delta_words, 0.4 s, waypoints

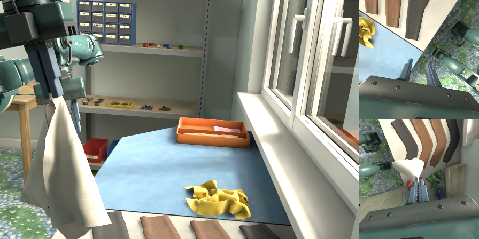R -188 116 528, 25 97 0, 97 -25 -7, 2. L -258 277 825, 18 98 -2, -95 17 -25, 33. Base. Camera 1242, 2 28 96, 100 -6 0

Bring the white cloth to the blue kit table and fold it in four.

R left 2 away 28 tipaway 0 close 1 L near 1 cw 1
